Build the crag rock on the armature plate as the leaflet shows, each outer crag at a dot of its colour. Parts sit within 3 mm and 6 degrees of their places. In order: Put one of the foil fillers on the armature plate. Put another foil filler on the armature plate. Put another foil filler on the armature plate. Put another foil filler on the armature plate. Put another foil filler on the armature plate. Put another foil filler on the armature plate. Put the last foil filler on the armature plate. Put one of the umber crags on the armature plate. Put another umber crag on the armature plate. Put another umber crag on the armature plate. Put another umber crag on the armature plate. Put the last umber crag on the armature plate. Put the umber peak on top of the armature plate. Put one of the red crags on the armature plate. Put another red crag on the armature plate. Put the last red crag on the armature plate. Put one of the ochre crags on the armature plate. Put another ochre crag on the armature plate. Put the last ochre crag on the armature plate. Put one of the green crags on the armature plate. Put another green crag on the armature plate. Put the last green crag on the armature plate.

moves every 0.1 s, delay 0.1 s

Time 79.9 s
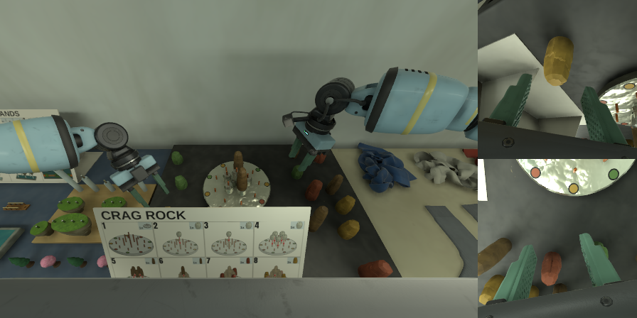C546 R548599339486599498483500599050e610531287 L434614317539587468563500578056e369539277 E500546

R562516504500524492500e524501479
R560517503500522493500e520502482
R555517503499519494500e516505485
R549517502499516495500e513506487
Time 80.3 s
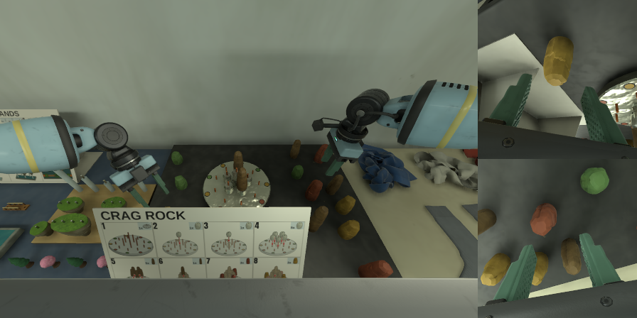C546 R574606340496600500517500599050e620532279 L434614316539587468563500578056e369539276 E500546

R536514502500511496500
R525513501500507497500
R512507500
R504502501500501500500
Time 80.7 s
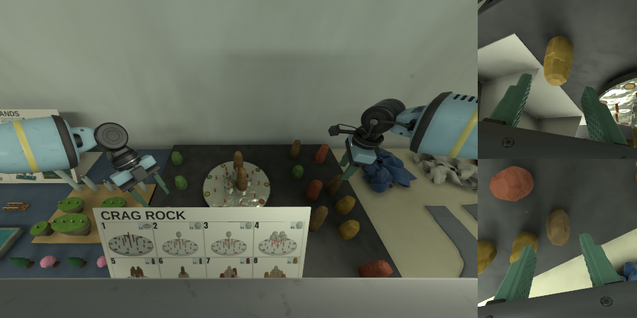C546 R585611340500600500529500596050e622534276 L434614316539587468563500578056e369539277 E500546

hold
R499500500
R498502500500500500492
R498514499
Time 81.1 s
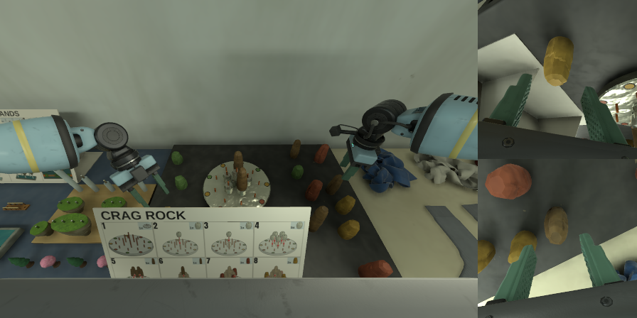C546 R585611340500600500529500596050e622535276 L434614317539587468563500578056e369539277 E500546

R497526498
R498526499
R499518500
R500510500
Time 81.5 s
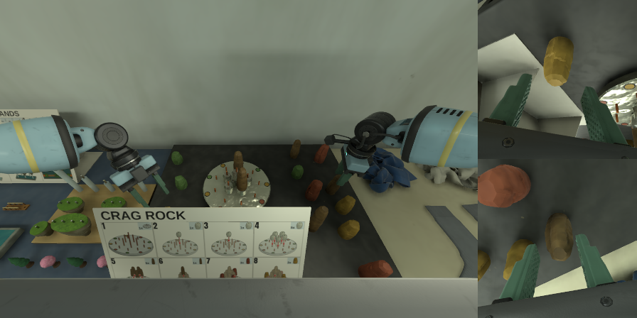C546 R584620340500600500529500596042e621538277 L434614316539587468563500578056e369539277 E500546

R500505500
R500502500
hold
hold
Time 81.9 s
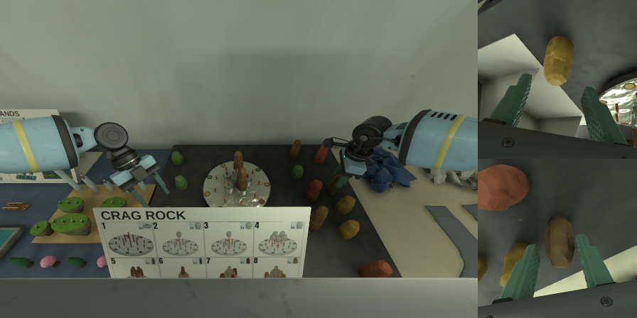C546 R584622340500600500529500596042e621539278 L434614317539587468563500578056e369539277 E500546

R500500500500500500460
R500500500500500500460
R500500500500500500460
hold
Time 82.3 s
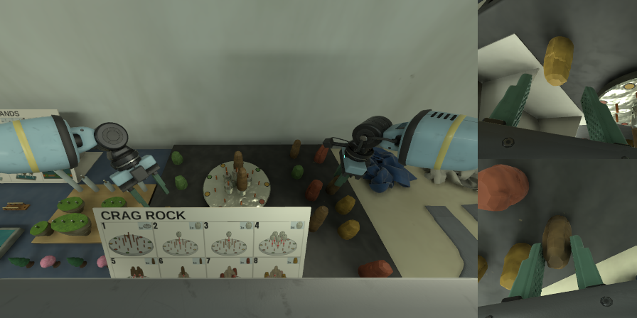C546 R584622340500600500529500596029e621539278 L434614317539587468563500578056e369539277 E500546

hold
hold
R500485500
R499469500
R496455500500504500500e502480495
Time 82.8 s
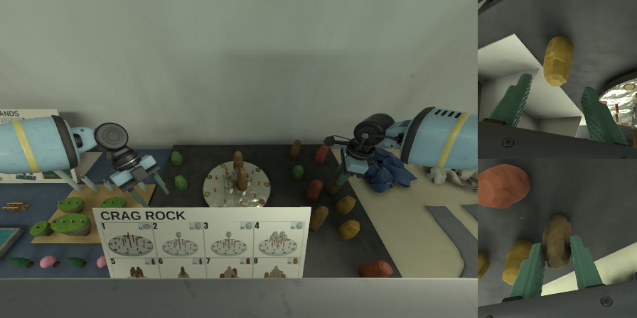C546 R584618340500600500529500596029e621539277 L434614316539587468563500578056e369539276 E500546

R490451500500509500500e498478499
R477453502500514500500e492478505
R463461502499517500500
R452471503499521500500
